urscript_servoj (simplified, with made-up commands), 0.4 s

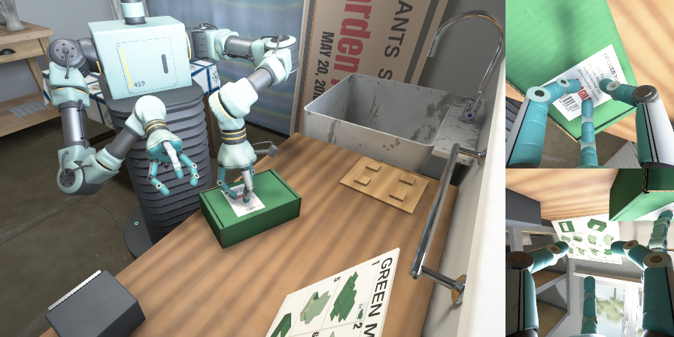R joints 41 15 -55 131 34 -131 39, 540 -61 921, 92 1 -39, 19 87 46, 63, tips 0 -40 147, 34 20 147, -34 19 147. L joints 95 21 -101 86 -122 91 39, 592 82 860, 21 0 -98, 98 -1 21, 28, tips 0 23 146, 18 -12 147, -17 -14 147. Torso joints 281. Base. Camera 1095 -164 1362, -70 39 -60, 49 87 0
right: servoj([0.7243, 0.2572, -0.9651, 2.2912, 0.5951, -2.2813, 0.6860])
right: rq_move(142)
right: set_thumb([0.000, -0.040, 0.147])
right: set_index([0.034, 0.020, 0.147])
right: set_middle([-0.034, 0.019, 0.147])
left: servoj([1.6655, 0.3610, -1.7637, 1.5005, -2.1355, 1.5806, 0.6846])
left: rq_move(204)
left: set_thumb([0.000, 0.023, 0.146])
left: set_index([0.018, -0.012, 0.147])
left: set_middle([-0.017, -0.014, 0.147])
set_torso([0.281])
set_base([0.000, 0.000, 0.0000])

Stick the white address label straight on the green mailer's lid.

right: servoj([0.7589, 0.3561, -0.8733, 2.3319, 0.7011, -2.2477, 0.6503])
right: rq_move(123)
right: set_thumb([0.000, -0.045, 0.147])
right: set_index([0.039, 0.022, 0.147])
right: set_middle([-0.039, 0.023, 0.147])
left: servoj([1.6569, 0.4009, -1.7715, 1.6553, -2.1849, 1.5870, 0.8031])
left: rq_move(202)
left: set_thumb([0.000, 0.023, 0.147])
left: set_index([0.020, -0.012, 0.147])
left: set_middle([-0.019, -0.013, 0.147])
set_base([0.000, 0.000, -0.0004])
